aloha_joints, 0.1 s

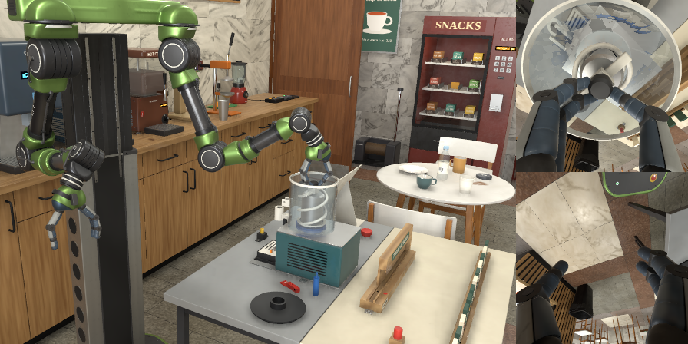R joints -3 -36 143 -41 -98 -91, 269 -284 1032, 18 0 -98, 3 100 1, 100, tips 0 -59 145, 12 58 147, -12 58 146. L joints 31 14 109 -11 -86 -165, 498 495 1089, -2 -3 -100, 66 75 -3, 20, tips 0 19 144, 12 -23 147, -12 -14 145. Torso joints 773. Base. Camera 1526 -827 1623, -68 68 -29, 70 71 3
[0.546, 0.250, 1.897, -0.184, -1.503, -2.880, 0.16, 0.000, 0.019, 0.144, 0.012, -0.023, 0.147, -0.012, -0.014, 0.145, -0.048, -0.626, 2.493, -0.711, -1.708, -1.586, 0.79, 0.000, -0.059, 0.145, 0.012, 0.058, 0.147, -0.012, 0.058, 0.146, 0.773, 0.000, 0.000, 0.000]

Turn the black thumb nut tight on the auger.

[0.546, 0.251, 1.895, -0.184, -1.504, -2.880, 0.14, 0.000, 0.019, 0.144, 0.012, -0.024, 0.147, -0.012, -0.015, 0.145, -0.048, -0.625, 2.492, -0.711, -1.709, -1.587, 0.79, 0.000, -0.059, 0.145, 0.012, 0.058, 0.147, -0.012, 0.058, 0.146, 0.773, 0.000, 0.000, 0.000]
